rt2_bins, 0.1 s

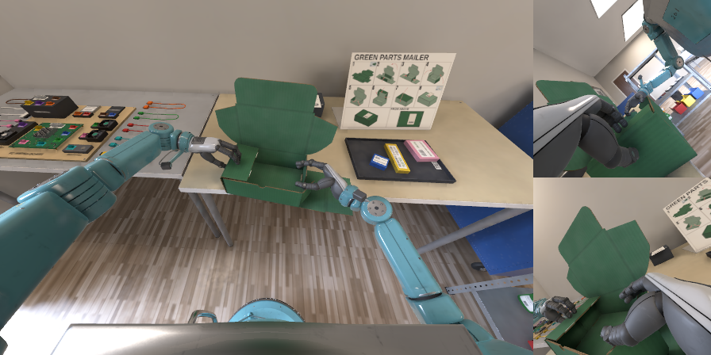R 507 -105 881, 15 96 -22, 99 -13 10, 61, tips 20 16 124, 21 92 127, 7 90 125. L 561 119 882, -6 -64 -77, 8 77 -64, 39, tips 15 -20 124, 21 -74 125, 4 -74 125. Base. Head 0 52. Camera 157 0 1317, 62 0 -79, 0 -100 0

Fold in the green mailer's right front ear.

0 128 128 128 128 128 128 216 128 127 128 128 125 127 128 127 128 128 128 128 128 128 128 155 128 128 128 128 128 128 128 128 128 128 128 128 128 128
